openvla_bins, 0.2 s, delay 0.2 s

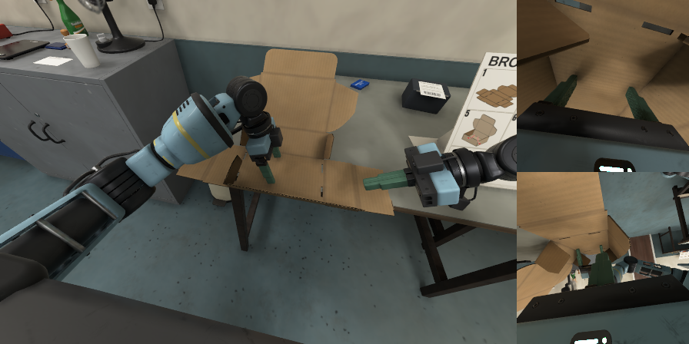R 239 25 409, -81 23 54, -19 78 -60, 0. L 43 -17 534, 33 67 66, 23 -74 63, 89. Base. Head 11 49. Camera 1212, 0 -65 -76

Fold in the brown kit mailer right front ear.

116 151 138 131 127 125 0 128 128 128 128 128 128 207 128 128 128 128 128
